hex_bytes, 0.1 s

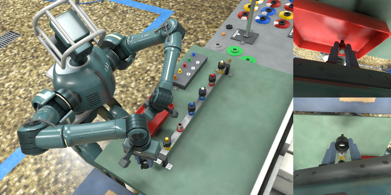R -97 831 450, 0 100 0, -94 0 34, 31. L -102 943 733, -39 88 27, -56 1 -83, 18. Base. Camera 986, -8 74 67, 99 11 0

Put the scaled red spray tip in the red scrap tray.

800800800800800800FFF800800800800800800B0D800800800
